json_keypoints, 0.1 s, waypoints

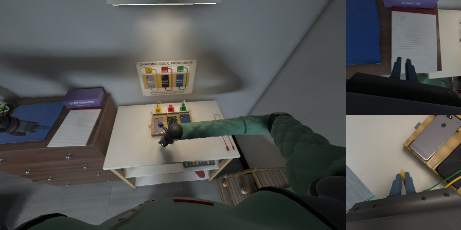R 541 26 862, 27 38 -88, 81 -58 0, 11. L 568 620 1067, 46 -13 -88, -26 -96 1, 13. Base. Head -6 50. Camera 136 -3 1611, 63 -7 -77, -10 -99 0
{"right": {"points": [508.2, -20.4, 967.7, 528.5, 34.7, 861.9, 553.6, 16.6, 861.8]}, "left": {"points": [513.2, 635.9, 1172.7, 563.5, 604.3, 1067.2, 572.2, 635.7, 1067.0]}, "base": [0.0, 0.0, 0.000], "head": [-0.105, 0.872]}

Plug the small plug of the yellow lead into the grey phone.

{"right": {"points": [502.5, 4.8, 967.0, 546.4, 42.7, 861.5, 557.4, 24.0, 861.5]}, "left": {"points": [512.3, 635.7, 1172.8, 562.9, 603.7, 1067.6, 571.9, 635.1, 1067.5]}, "base": [-0.1, -0.1, 0.000], "head": [-0.100, 0.858]}
